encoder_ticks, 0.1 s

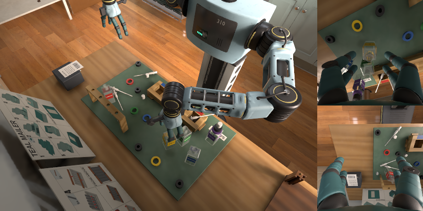R joints 24 116 -16 122 -65 86 112, 343 -396 1075, 0 0 -100, 0 100 0, 112, tips 19 -66 131, 19 66 131, -19 66 131, -19 -66 131. L joints 90 36 -92 92 -90 88 -56, 503 135 959, 0 0 -100, -39 -92 0, 61, tips 19 39 131, 19 -39 131, -19 -39 131, -19 39 131. Torso joints 705. Base. Camera 793 360 1659, -40 -40 -83, -71 70 1
2320,3367,1865,3438,1312,3023,3324,112,19,-66,131,19,66,131,-19,66,131,-19,-66,131,3068,2454,1004,3094,1019,3050,1406,61,19,39,131,19,-39,131,-19,-39,131,-19,39,131,705,0,0,2048

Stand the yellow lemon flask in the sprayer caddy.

2320,3367,1866,3438,1312,3023,3324,112,19,-66,131,19,66,131,-19,66,131,-19,-66,131,3054,2454,996,3091,1008,3034,1404,62,19,39,131,19,-39,131,-19,-39,131,-19,39,131,705,0,0,2048
